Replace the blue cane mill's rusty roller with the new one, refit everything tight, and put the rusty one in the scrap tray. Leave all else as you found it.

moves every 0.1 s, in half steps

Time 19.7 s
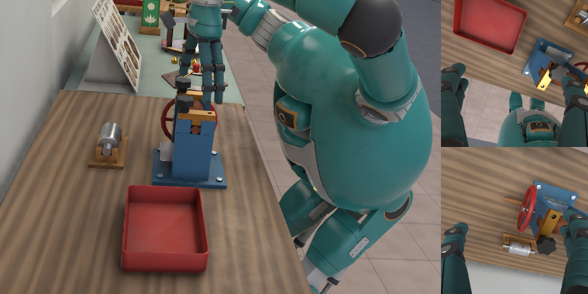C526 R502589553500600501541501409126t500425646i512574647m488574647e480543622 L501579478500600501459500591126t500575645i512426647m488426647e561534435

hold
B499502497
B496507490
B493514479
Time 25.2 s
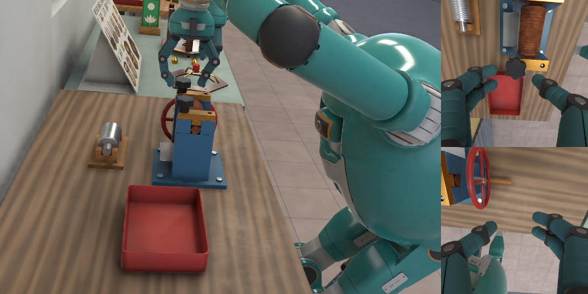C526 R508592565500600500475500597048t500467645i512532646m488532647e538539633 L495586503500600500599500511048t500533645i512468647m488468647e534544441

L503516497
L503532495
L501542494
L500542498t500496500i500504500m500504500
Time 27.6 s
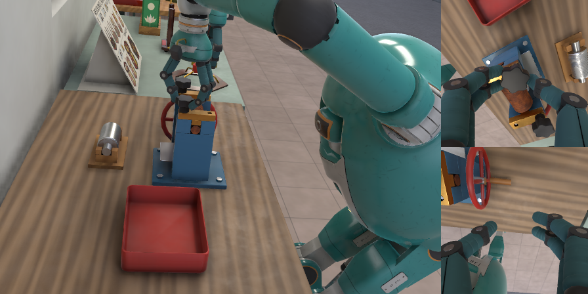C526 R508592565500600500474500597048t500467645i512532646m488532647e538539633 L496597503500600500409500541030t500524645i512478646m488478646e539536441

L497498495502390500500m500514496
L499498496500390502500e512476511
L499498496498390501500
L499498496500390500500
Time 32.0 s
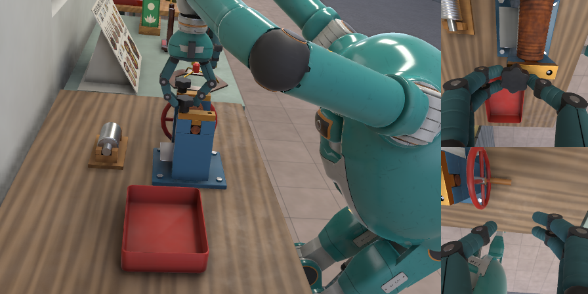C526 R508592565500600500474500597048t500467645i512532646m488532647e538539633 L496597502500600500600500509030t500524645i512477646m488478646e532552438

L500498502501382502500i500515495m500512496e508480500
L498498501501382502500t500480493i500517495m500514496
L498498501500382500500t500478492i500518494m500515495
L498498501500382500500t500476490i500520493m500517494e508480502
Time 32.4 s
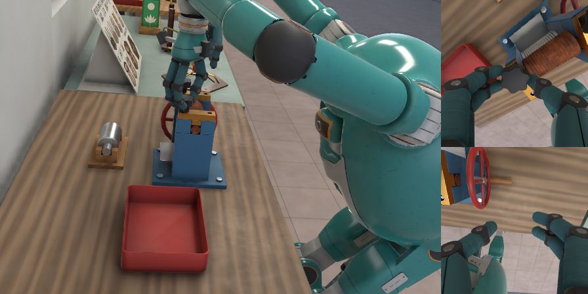C526 R508592565500600500474500597048t500467645i512532646m488532647e538540633 L496597502501600500546500589030t500524645i512477646m488478646e533549438

L498498501500380502500i500519493
L496498499500380502500t500477491
L496498499501382502500e510478502
L496498499501382502500m500516495
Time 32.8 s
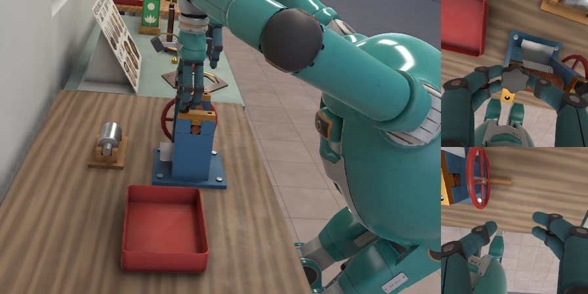C526 R508592565500600500474500597048t500467645i512532646m488532647e538539633 L496597502500600500460500592030t500524645i512477646m488478646e535544439

L497498497500380502500
L497498497500380500500
L497498497500382500500e511476505
L497498495500382502500
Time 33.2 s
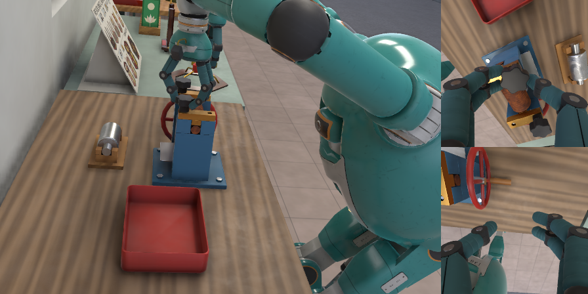C526 R508592565500600500474500597048t500467645i512532646m488532647e538539633 L496597503500600500404500527030t500524645i512477646m488478646e537540440

L497498495500382502500t500478492i500518494
L499498496500382502500e513474507
L499498496500380500500
L499498496500380500500
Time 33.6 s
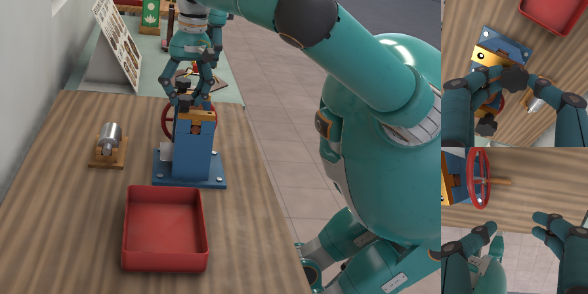C526 R507592565500600500474500597048t500467645i512532646m488532647e538539633 L496597503500600500413500451030t500524645i512477646m488478646e539535441

L501498496500382500500t500479492m500515495
L501498496500382502500e516472512
L501498496500382502500t500485495i500513496m500511497
L503498497500382500500t500495499i500505499m500504499
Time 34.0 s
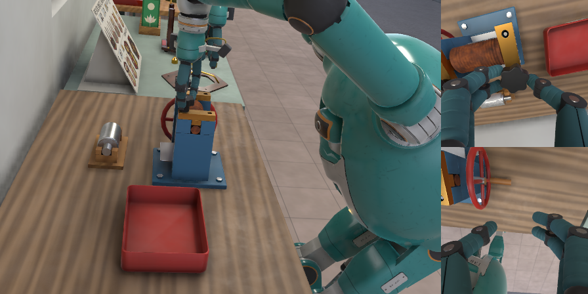C526 R508592565500600500474500597048t500467645i512532646m488532647e538540633 L496597502500600500494500400030t500524645i512477647m488477646e542530443

L502498499500390500500t500501500i500499500m500499500
L502498499500430500500t500502500i500498500m500498500
L502498499500482500500t500503500i500497500m500497500
L500500498500542500500t500504500i500496500m500497500
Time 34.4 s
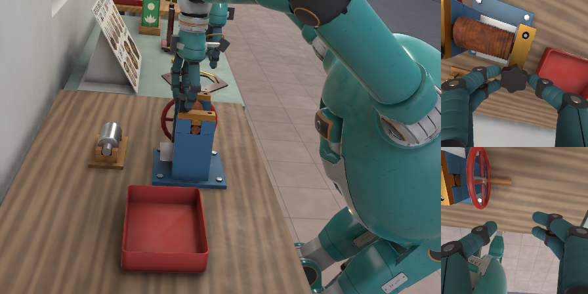C526 R508592565500600500474500597048t500467645i512532646m488532647e538540633 L496597502500600500529500404037t500527645i512474647m488474646e544527445

L500500500498588500500i500496500m500496500e490516491
L500502500498608500500t500503500m500496500
L498500500500610500500m500498500
L500500500500610498500e490520491
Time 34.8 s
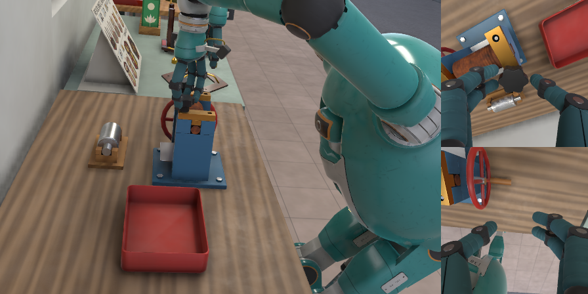C526 R508592565500600500474500597048t500467645i512532646m488532647e538539633 L496597502500600500462500408043t500531645i512471647m488470646e541532442

L500500500499610498500
L500502500498610500500
L500500500500610500500
L500500500500610500500
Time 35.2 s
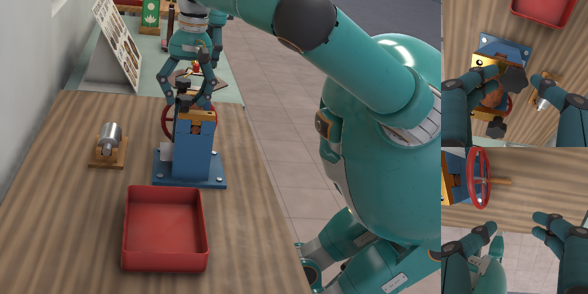C526 R508592565500600500474500597048t500467645i512532646m488532647e538540633 L496597502500600500403500476044t500531645i512470647m488470646e539536441

L500500500500610500500e491516496
L500500502500610500500
L500500500498612500500
L500502500498610500500
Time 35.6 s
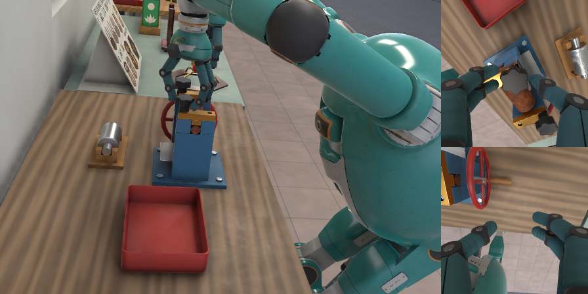C526 R508592565500600500474500597048t500467645i512532646m488532647e538539633 L496597502500600500417500556044t500531645i512470647m488470646e537541439

L500500500500610500500e493516496
L500500500500610498500
L500500500499610498500
L500500500500610500500
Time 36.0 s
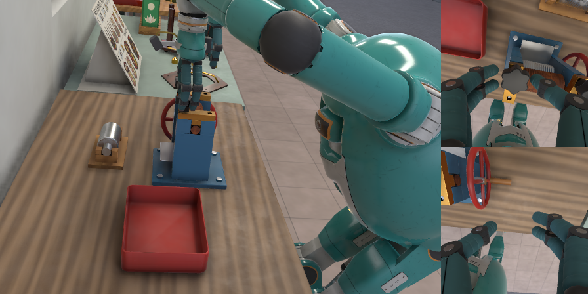C526 R508592565500600500474500597048t500467645i512532646m488532647e538539633 L496597502500600500486500599044t500531645i512470647m488470646e535545439

L500500500500610500500e494514499
L500500500500610500500
L500500500500612500500
L500500500498610500500e494514501
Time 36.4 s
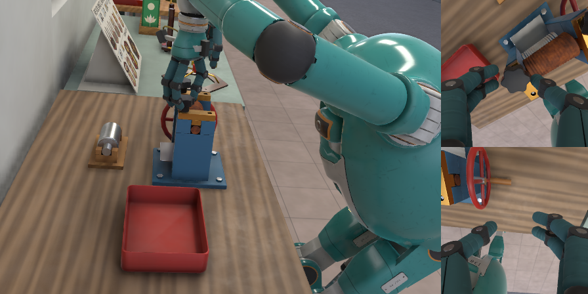C526 R508592565500600500474500597048t500467645i512532646m488532647e538539633 L496597502500600500556500583044t500531645i512470647m488470646e533549438

L500502500498610500500
L500500500500610498500
L500500500500610498500t500496500i500505500m500504500e496510501
L500500500500610500500t500495500i500506500m500505500
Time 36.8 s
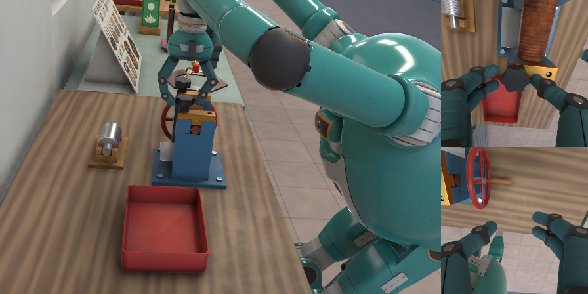C526 R508592565500600500474500597048t500467645i512532646m488532647e538539633 L496597502500600500600500505040t500529645i512472647m488472646e532552438

L500500500500604500500
L500500500498564500500t500501500i500505500m500505500
L500500500498522500500t500499500i500501500m500501500
L500500500500504500500t500487497i500510497m500508498
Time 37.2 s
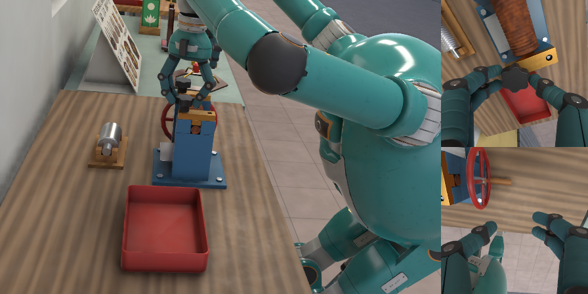C526 R507592565500600500474500597048t500467645i512532646m488532647e538539633 L496597502500600500594500466035t500527645i512476647m488476646e531554438

L502500500500492500500t500475491i500519493m500517494
L502500500500450500500t500469486i500525490m500523491
L500498502502406500500t500473488i500523491m500520492
L500498502501386502500t500475489i500523492m500520493e508478500
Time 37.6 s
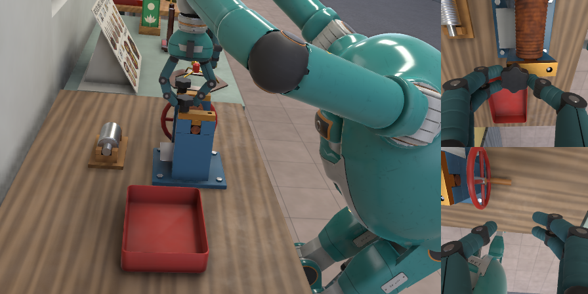C526 R508592565500600500474500597048t500467645i512532646m488532647e538539633 L496597502500600500599500512030t500524645i512477646m488478646e532553438

L500498502500382502500t500476490i500522493m500518494
L498498501500380500500i500521493
L498498501502380500500t500477491m500517495
L498498500501380502500t500478491i500520493e508480500
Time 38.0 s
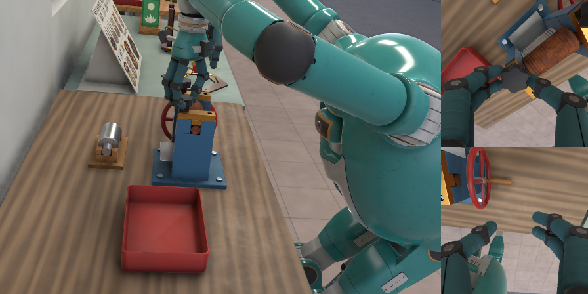C526 R508592565500600500474500597048t500467645i512532646m488532647e538540633 L496597502501600500552499585030t500524645i512477647m488478646e533549438

L496498499500380502500t500478492
L496498499500382502500t500479492i500519494m500516495
L496498499500382502500i500518494m500515495e510478502
L496498499501380502500t500480492
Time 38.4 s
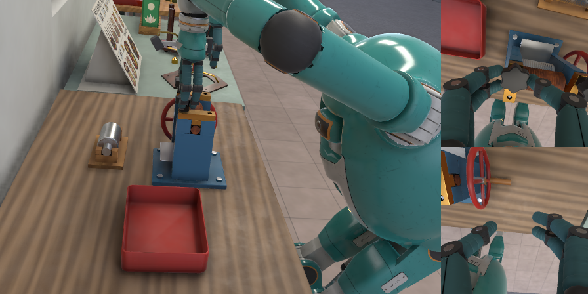C526 R508592565500600500474500597048t500467645i512532646m488532647e538540633 L496597502500600500478500597030t500524645i512477647m488478646e535545439

L497498497501380502500
L497498497500380500500e509478504
L497498497500382500500t500480493
L497498495500380502500
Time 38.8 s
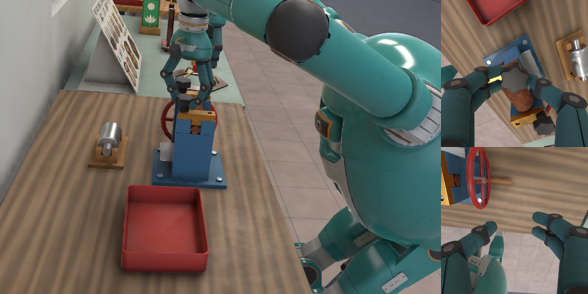C526 R508592565500600500474500597048t500467645i512532646m488532647e538539633 L496597503500600500406500533030t500524645i512477647m488478646e537541440

L497498495500380502500e513474505
L497498495500380500500
L499498496500380500500
L499498496500382502500
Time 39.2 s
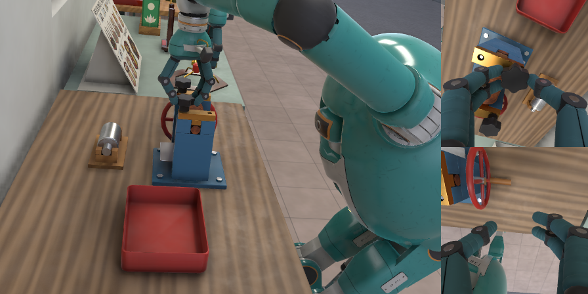C526 R507592565500600500474500597048t500467645i512532646m488532647e538539633 L496597503500600500415500447030t500524645i512477647m488478646e539536441

L499498496500382502500e514472510
L501498496500380500500t500481493i500517495m500514496
L501498496500380500500t500485495i500513496m500511497
L501498496500382500500t500495499i500504499m500504499
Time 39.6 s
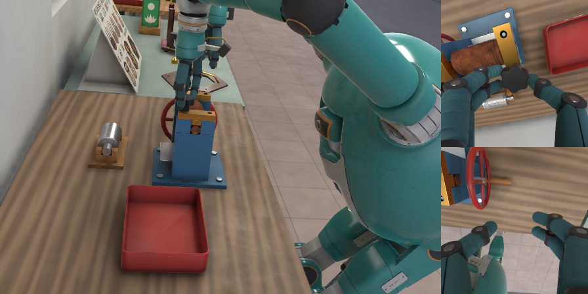C526 R507592565500600500474500597048t500467645i512532646m488532647e538539633 L495597502500600500489500401031t500525645i512477647m488477646e541531443

L503498497500390500500t500501500i500499500m500499500e515474514
L502498499500432500500t500502500i500498500m500498500
L502500499500474500500t500503500i500497500m500497500
Lt500504500i500496500m500497500
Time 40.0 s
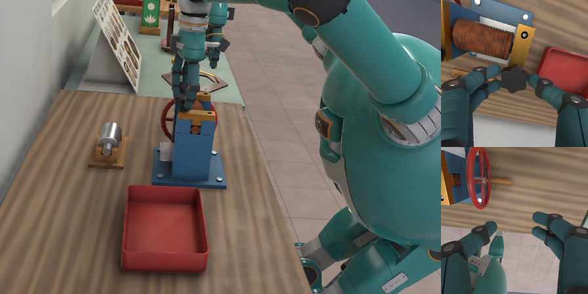C526 R508592565500600500474500597048t500467645i512532646m488532647e538539633 L496597502500600500531500405037t500527645i512474647m488474647e544527445

Lt500504500i500496500m500496500
hold
L500500500500516500500
L498500500498560500500
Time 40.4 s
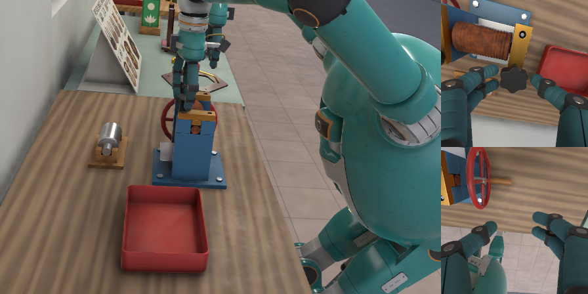C526 R508592565500600500474500597048t500467645i512532646m488532647e538539633 L496597502500600500520500402043t500531645i512470647m488470647e544527445

L498500500498600500500
L498500501500614500500
L500500500500618498500e488522489
L500500500498618500500
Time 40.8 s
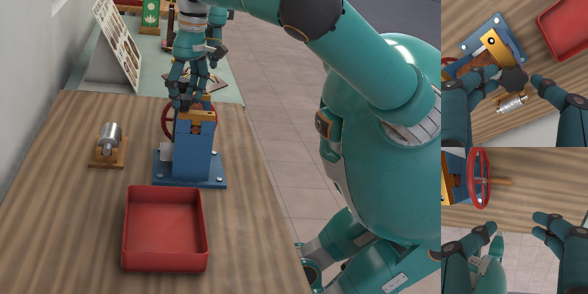C526 R508592565500600500474500597048t500467645i512532646m488532647e538539633 L496597502500600500448500414044t500531645i512470647m488470647e541533442

L500500500500618500500
L501500502500618498500
L500500500498618500500e491518496
L500500500498618500500
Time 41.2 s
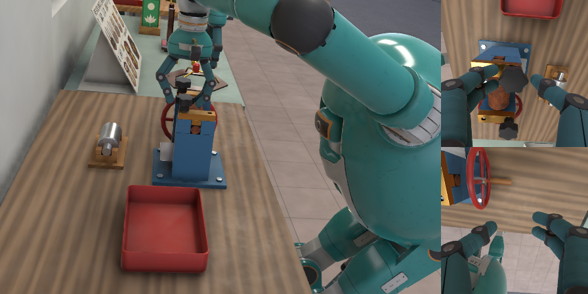C526 R508592565500600500474500597048t500467645i512532646m488532647e538539633 L495597502500600500400500498044t500531645i512470647m488470647e538537440

L502500500500618500500
L500502500500616500500
L500502500500616498500e493518494
L500500500499618498500
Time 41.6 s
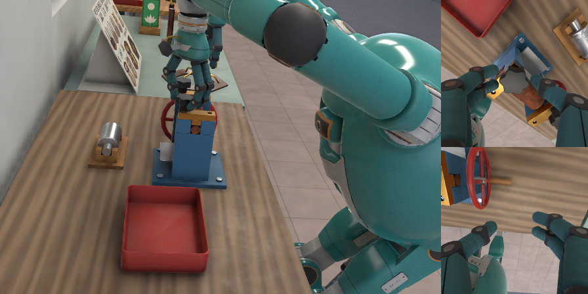C526 R508592565500600500474500597048t500467645i512532646m488532647e538539633 L496597502500600500427500568044t500531645i512470647m488470647e536542439

L500498500500618500500
L500500500500618500500
L500500500500618500500e492518498
L500502500498618500500
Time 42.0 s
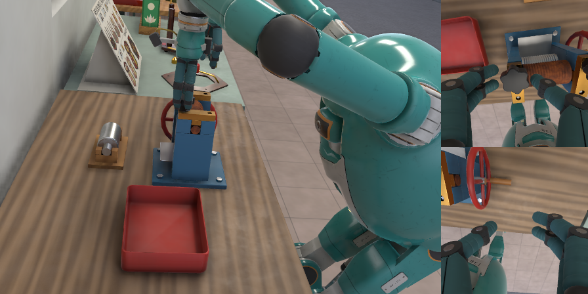C526 R508592565500600500474500597048t500467645i512532646m488532647e538539633 L496596502500600500507500600044t500531645i512470647m488470647e534547438

L500502500498618500500e494514499
L500500500500618498500
L500500500500618498500
L500502500500618500500
